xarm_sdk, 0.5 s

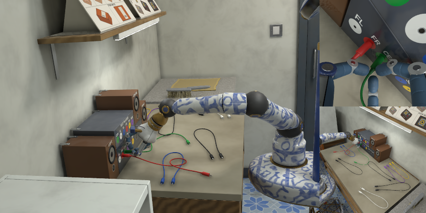R 664 324 56, 66 9 -75, 39 -89 23, 13, tips 0 -15 131, 13 7 131, -12 8 131. Base. Camera 29 1586 687, 35 -89 -30, -94 -34 -8
arm.set_servo_cartesian([664.2, 324.1, 55.8, 163.2, -38.6, 34.1])
arm.set_gripper_position(81)
arm.move_thumb(0.0, -15.3, 131.1)
arm.move_index(12.5, 7.1, 130.8)
arm.move_middle(-12.2, 7.8, 131.3)
base.move(0.0, 0.0, 0.0)

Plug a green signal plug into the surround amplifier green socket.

arm.set_servo_cartesian([661.9, 325.1, 55.9, 163.2, -38.6, 34.1])
arm.set_gripper_position(165)
arm.move_thumb(0.0, -24.3, 133.1)
arm.move_index(17.7, 10.5, 133.0)
arm.move_middle(-17.0, 10.0, 132.3)
